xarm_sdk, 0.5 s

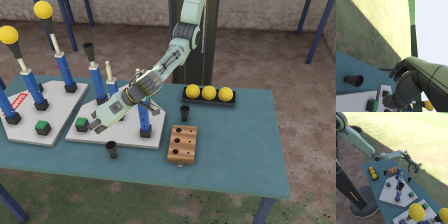R 518 -511 220, -54 -40 -74, 60 -80 -1, 56, tips 19 18 149, 31 93 150, 8 94 150, -13 48 80. Base. Camera 1287 -387 991, -70 11 -71, 19 98 -3
arm.set_servo_cartesian([518.4, -511.4, 219.7, -179.5, 42.3, 36.9])
arm.set_gripper_position(417)
arm.move_thumb(19.2, 18.2, 149.0)
arm.move_index(30.7, 93.4, 150.1)
arm.move_middle(7.8, 94.1, 150.0)
arm.move_ring(-13.4, 48.1, 79.6)
base.move(0.0, 0.0, 0.0)

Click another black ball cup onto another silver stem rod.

arm.set_servo_cartesian([533.1, -501.5, 202.0, -180.2, 41.9, 37.9])
arm.move_index(30.7, 93.6, 150.1)
arm.move_middle(7.9, 94.2, 150.0)
arm.move_ring(-13.9, 48.2, 79.0)
base.move(-0.1, 0.0, 0.0)
